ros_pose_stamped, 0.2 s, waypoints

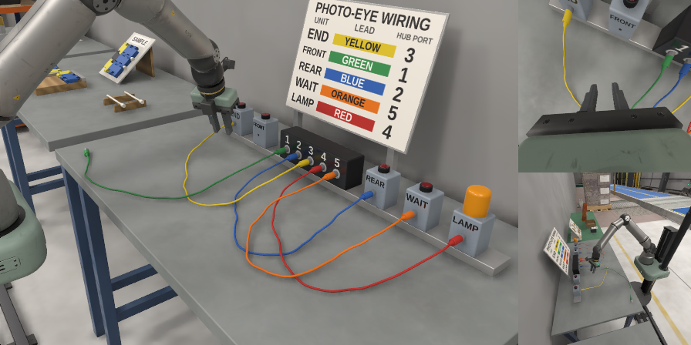R 637 54 112, 31 16 -94, 47 -88 0, 27. Base. Camera -7 -968 573, 54 72 -44, 80 -60 0
pose: {position: {x: 0.6366, y: 0.0537, z: 0.1121}, orientation: {x: -0.955, y: -0.238, z: -0.172, w: 0.041}}
gripper: {position: 0.0268}
base: {forward: 0.0000, left: 0.0000, turn_left: 0.000}

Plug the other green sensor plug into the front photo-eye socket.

pose: {position: {x: 0.5669, y: 0.1289, z: 0.1128}, orientation: {x: -0.927, y: -0.330, z: -0.166, w: 0.059}}
base: {forward: 0.0000, left: 0.0010, turn_left: 0.000}
